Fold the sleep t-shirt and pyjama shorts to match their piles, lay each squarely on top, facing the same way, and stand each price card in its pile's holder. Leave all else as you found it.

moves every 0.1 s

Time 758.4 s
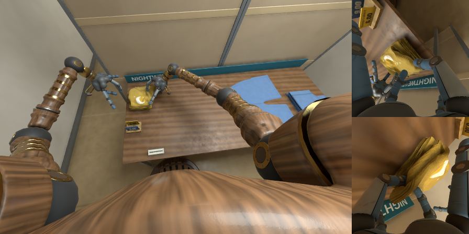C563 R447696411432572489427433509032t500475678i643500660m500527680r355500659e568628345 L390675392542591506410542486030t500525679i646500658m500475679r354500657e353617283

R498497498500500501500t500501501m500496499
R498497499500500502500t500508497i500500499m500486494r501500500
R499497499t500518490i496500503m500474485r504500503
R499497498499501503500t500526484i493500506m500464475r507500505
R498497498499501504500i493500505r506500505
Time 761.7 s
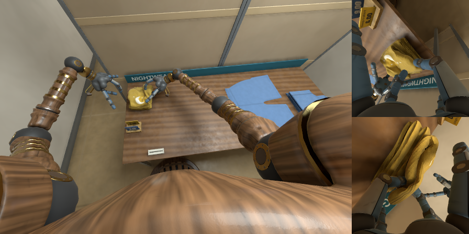C563 R441691410413547485451414515026t500476678i636500665m500522677r363500665e564638338 L390675392542591506410542486030t500525679i646500658m500475679r354500657e353617283

R500497498501499496500t500495501i510500492m500507502r491500493e499491508
R501498499501499496500t500496500m500505500
R501498499500500497500
R501498499500500496500t500498500m500503500
R501499499501499496500
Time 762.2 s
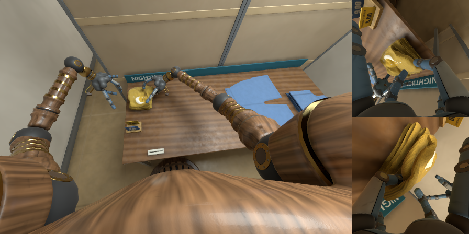C563 R440691410417553485445418514041t500469679i646500657m500530679r354500658e565635341 L390675392542591506410542486030t500525679i646500658m500475679r354500657e353617283

R501499499501499495500t500498500m500502500
R500499499501499493500
R500499499501499492500
R500500499502499491500t500498500m500501500
R501500499502499489500
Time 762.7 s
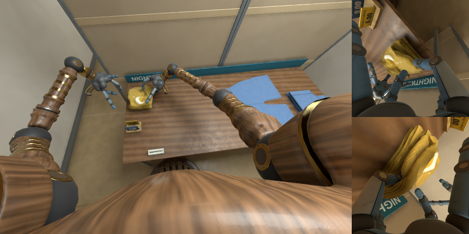C563 R440691410425564484434426511044t500468679i646500657m500532679r354500658e564630345 L390675392542591506410542486030t500525679i646500658m500475679r354500657e353617283

R501500499502498488500
R501501499502498488500t500498501e487478516
R501501499501499488500t500496501m500502500
R501501499501499488500
R501501499501498489500t500495501m500501500
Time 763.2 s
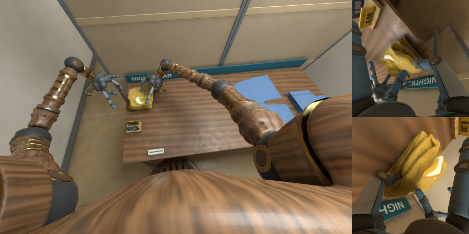C563 R441693410442580485419442507046t500468678i646500657m500534679r354500658e559620352 L390675392542591506410542486030t500525679i646500658m500475679r354500657e353617283

R502502499501498491500t500494502
R502502499501498492500t500494502m500501500
R503502499501498492500t500493503
R503501499501499493500t500499500
R503500500501499493500t500502499
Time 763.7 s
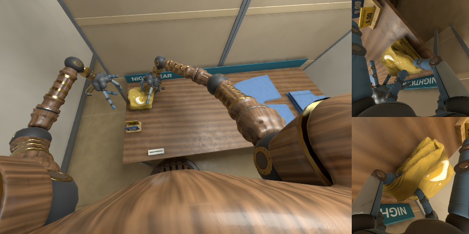C563 R442695410456588484410456504053t500462680i646500657m500535679r354500658e553614355 L390675392542591506410542486030t500525679i646500658m500475679r354500657e353617283

R502500499501498493500m500501500
R503500499501498493500
R503500500501499494500t500499500m500502500
R503500499500499495500
R504500499500499495500t500498500m500503500
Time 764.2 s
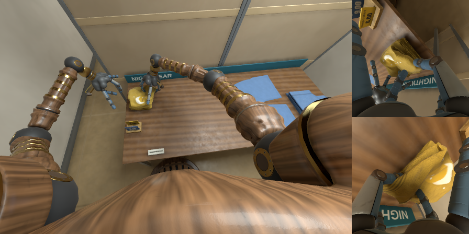C563 R444696410467593484406467501054t500463679i646500657m500537679r354500658e547610357 L390675392542591506410542486030t500525679i646500658m500475679r354500657e353617283

R504499499501499495500t500498500
R504499499501498496500t500498500m500502500
R504499500500498496500t500497500m500503500
R504499500500499496500
R504499499500499496500t500496500m500504500
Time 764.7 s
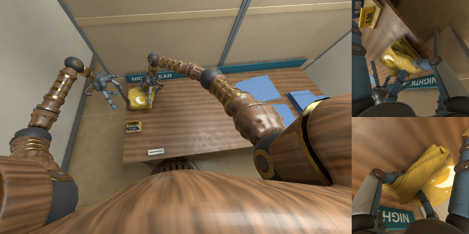C563 R445696411475595484403474498061t500460679i646500657m500541679r354500658e543607358 L390675392542591506410542486030t500525679i646500658m500475679r354500657e353617283

R504499499500499496500t500498500m500502500
R504499500500499497500t500495500m500506500
R504499500500499497500t500496500
R503499499500499498500m500505499
hold
